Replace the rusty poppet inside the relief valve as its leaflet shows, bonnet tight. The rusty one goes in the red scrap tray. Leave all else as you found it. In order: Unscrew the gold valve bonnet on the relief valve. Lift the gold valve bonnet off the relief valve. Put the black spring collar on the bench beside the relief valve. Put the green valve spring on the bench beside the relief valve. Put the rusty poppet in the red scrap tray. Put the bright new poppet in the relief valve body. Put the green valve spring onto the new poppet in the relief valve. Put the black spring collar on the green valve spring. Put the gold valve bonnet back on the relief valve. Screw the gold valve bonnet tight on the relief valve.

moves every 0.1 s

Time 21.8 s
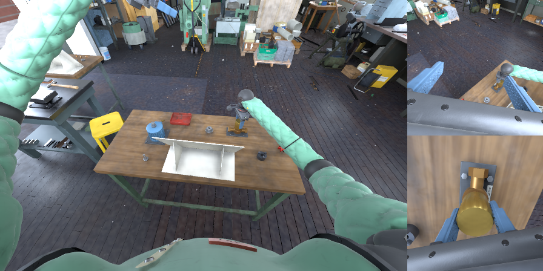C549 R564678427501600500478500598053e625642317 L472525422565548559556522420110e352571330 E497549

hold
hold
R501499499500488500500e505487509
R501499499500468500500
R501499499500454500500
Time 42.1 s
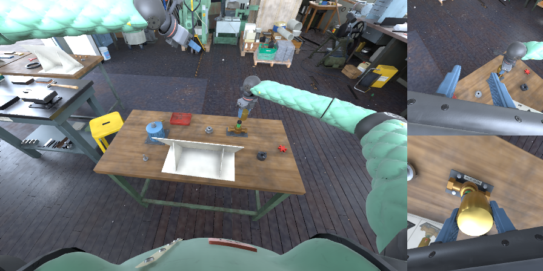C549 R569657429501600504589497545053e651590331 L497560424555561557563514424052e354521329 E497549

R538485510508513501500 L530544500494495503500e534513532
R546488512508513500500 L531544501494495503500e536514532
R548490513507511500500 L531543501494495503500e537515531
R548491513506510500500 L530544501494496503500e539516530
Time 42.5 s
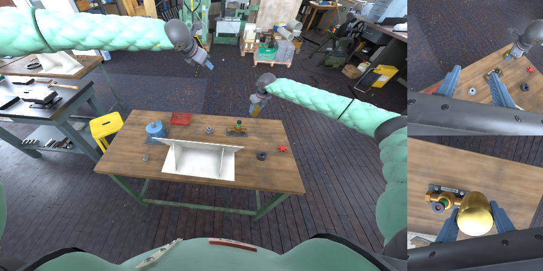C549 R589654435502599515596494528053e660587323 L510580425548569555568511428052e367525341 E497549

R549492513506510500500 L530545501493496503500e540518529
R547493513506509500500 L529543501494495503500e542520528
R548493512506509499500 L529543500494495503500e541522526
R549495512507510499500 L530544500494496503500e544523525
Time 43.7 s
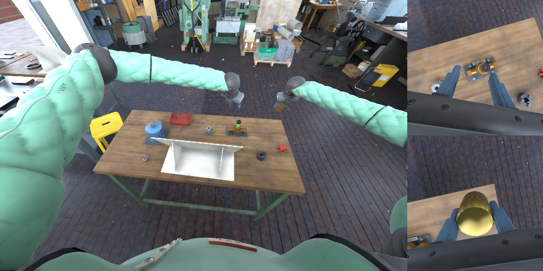C549 R631656447512593535599492488053e670585309 L551639427527588539581502441052e418551364 E497549

L530544500494496502500e553537506
L527544500495496502500e551536503
L522544499495496503500
L512534499496496502500
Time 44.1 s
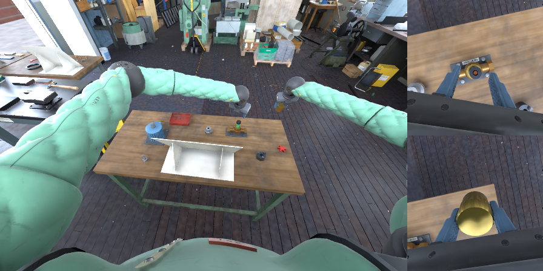C549 R631657447512593535599492488053e670585309 L562660428521592533584500446052e436564365 E497549

L505523498497497501500
L500510498
hold
L498498498500500500500
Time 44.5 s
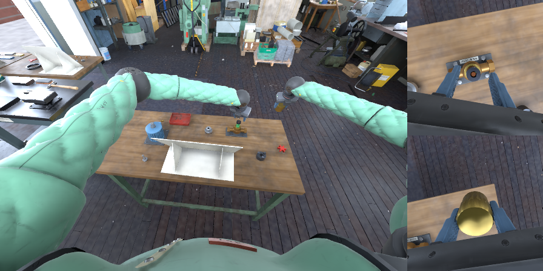C549 R631657447512593535599492488053e670585309 L562665428520593532585500447052e440569365 E497549

L499497499
hold
hold
hold
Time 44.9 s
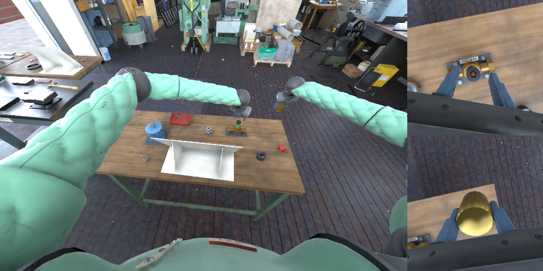C549 R631657447512593535599492488053e670585309 L562665428519593531585500447052e440569365 E497549

R497496499 L498497498
L497496497
hold
R498497498
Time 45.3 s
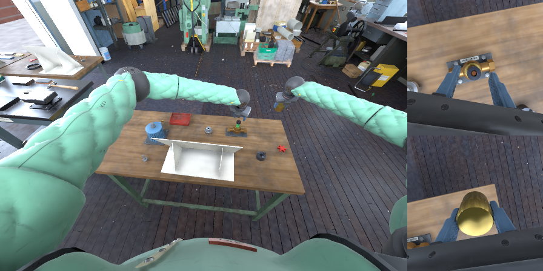C549 R630657447512593535599492488053e670585309 L562664427520593531585500447052e440568365 E497549

hold
hold
L499507499
L499514499
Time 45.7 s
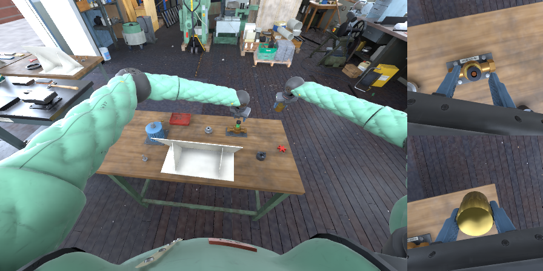C549 R630657447512593535599492488053e670586309 L562667428519593531585500447052e440569365 E497549

L499517498
L499513499
L498508498
hold
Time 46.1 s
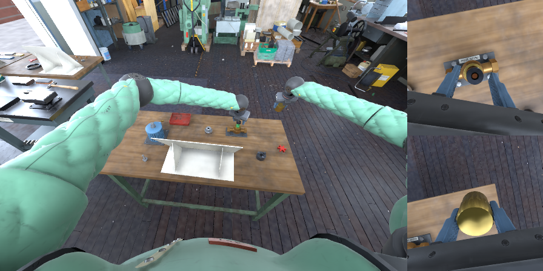C549 R630657447512593535599492488053e670586309 L562672427519593531585500447052e441573364 E497549

hold
L499498499
L499498499500500500466
hold
hold
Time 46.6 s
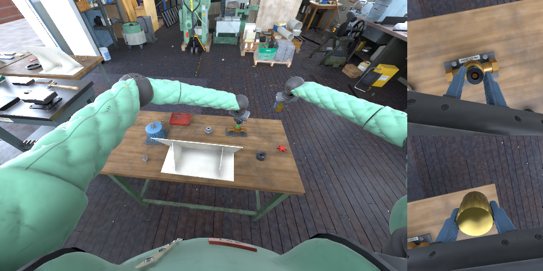C549 R630657447512593535599492488053e670586309 L562672427519593531585500447029e441573364 E497549

hold
L499497499
L499491499
L498484497
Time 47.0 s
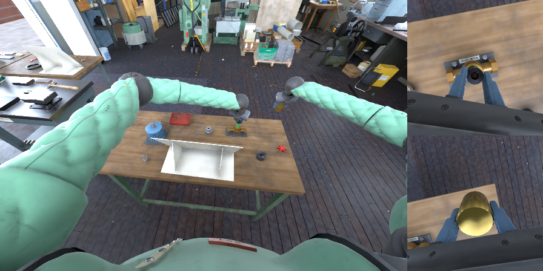C549 R630657447512593535599492488053e670586309 L562670427519593531585500447028e441573364 E497549

L491482493
L482487488500499500500e490494501
L471501483500498500500
L464517479500498500500
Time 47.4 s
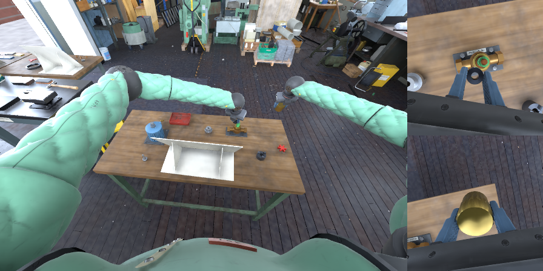C549 R630656447512593535599492488053e670585309 L553668422519593532586500449028e433567365 E497549

R499496499 L463529478500498500500
L468533480500498500500
L474539483500498500500
L482540488500498500500e500527495
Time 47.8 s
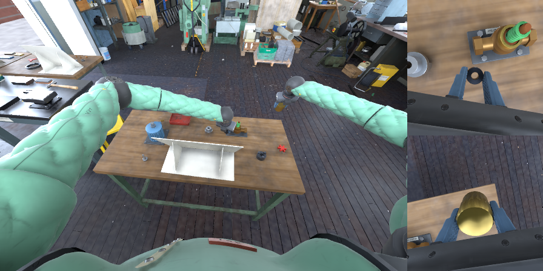C549 R631656447512593535599492488053e670585309 L541684415518593532588500452028e422575363 E497549

L490536492e507524496
L496526497
L498517498
L498510498
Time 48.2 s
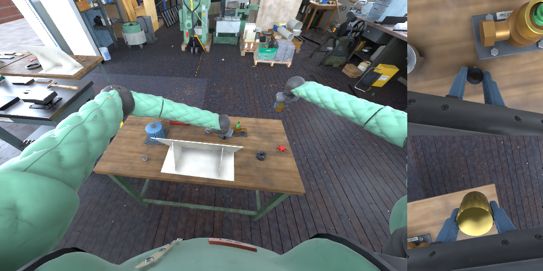C549 R631657447512593535599492488053e670585309 L539695414518593533588500452028e422583361 E497549

hold
L499500499
hold
hold
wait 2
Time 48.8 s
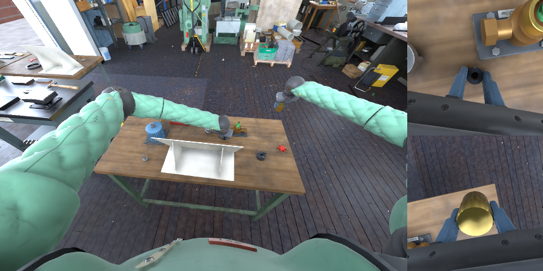C549 R631657447512593535599492488053e670585310 L539696414518593533588500452028e423584361 E497549

L499499498500499500520
hold
L499499498500500500500
L499498499
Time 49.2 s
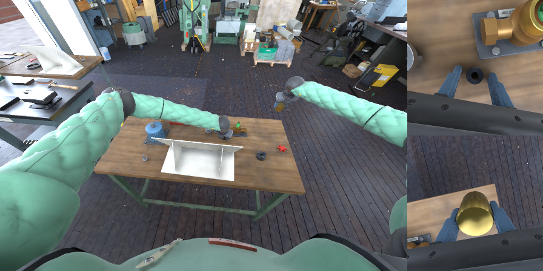C549 R631657447512593535599492488053e670585309 L539697414517593533588500453048e423584361 E497549

L499493499
L499486499
L500476499
L501465499500501500500e503482504
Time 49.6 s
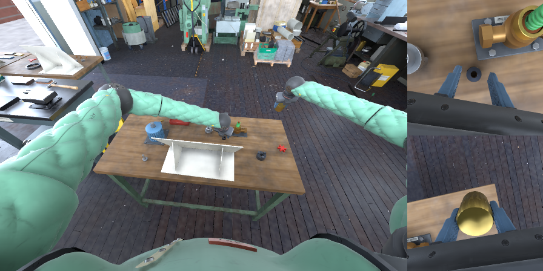C549 R631657447512593535599492488053e670585309 L539689414518593533588500453048e421581362 E497549

L505457502e505476505
L510453506500502500500
L518456510
L526463515500502500500
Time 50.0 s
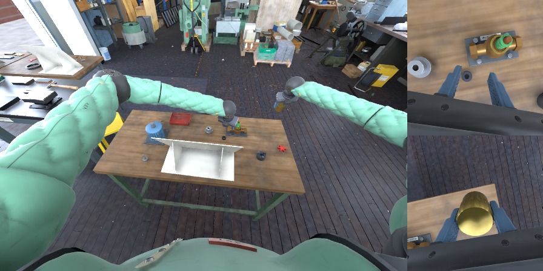C549 R631656447512593535599492488053e670585310 L546671418518593532587500450048e423570364 E497549

L534471519500502500500
L538481521500502500500
L533494518e544509501
L522508512501501500500
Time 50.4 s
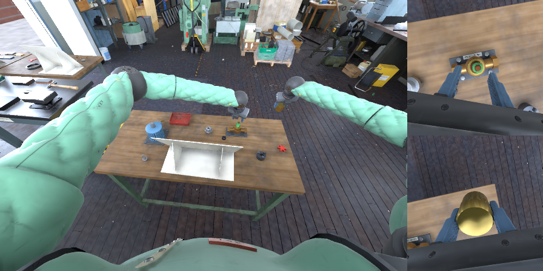C549 R630657447512593535599492488053e670585309 L560666426519593531586500448048e437568365 E497549

L511517506501501500500
L502520500
L498519499
L498518499
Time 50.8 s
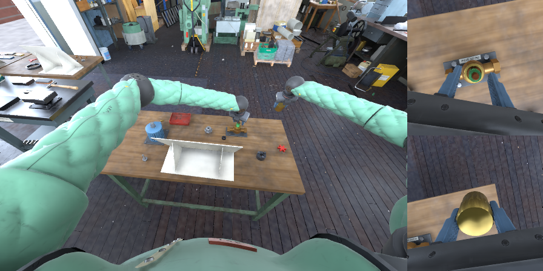C549 R630656447512593535599492488053e670585309 L562675427519593532585500448048e442574364 E497549

L500511498
L500504498
hold
hold
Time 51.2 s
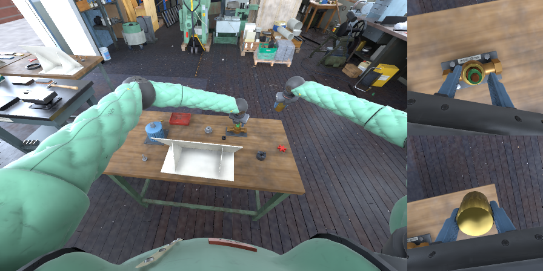C549 R630656447512593535599492488053e670585309 L562678427519593532585501448048e443576364 E497549

hold
L498498499500500499462
hold
hold
hold
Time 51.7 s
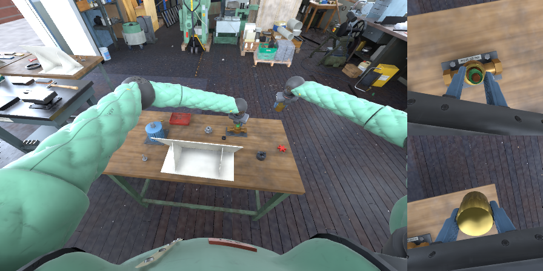C549 R630656447512593535599492488053e670585309 L562678428520593532585500448023e442576364 E497549

hold
hold
L499494498
L499487498
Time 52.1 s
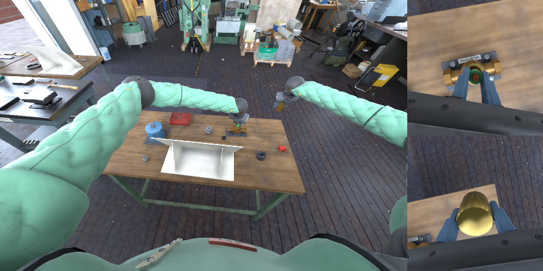C549 R630656447512593535599492488053e670585309 L562676427520593532585500448021e442576364 E497549

L499480499
L499476499
L499474499
L499474498e506491501
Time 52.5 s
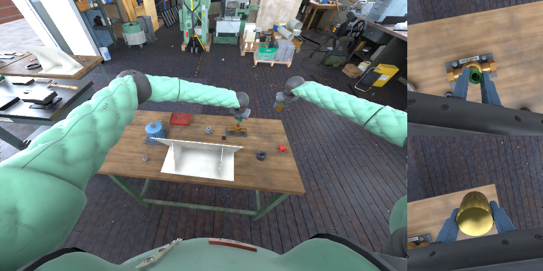C549 R630656447512593535599492488053e670585309 L562667427520593532585500448021e440571365 E497549

L503479490500501500500e508492501
L510485477500503500500
L516497465500504501500
L519508461500503500500
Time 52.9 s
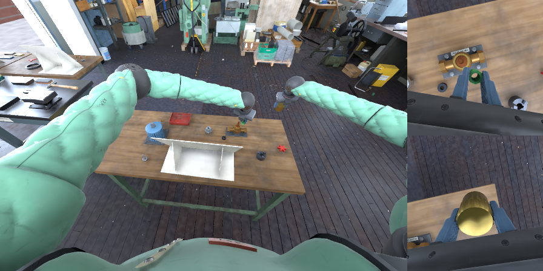C549 R630656447512593535599492488053e670585309 L568663417521593531583500444021e441566365 E497549

L519522462500503500500
L516533467500503500500
L512540474500503500500
L506543484500503500500e519532493
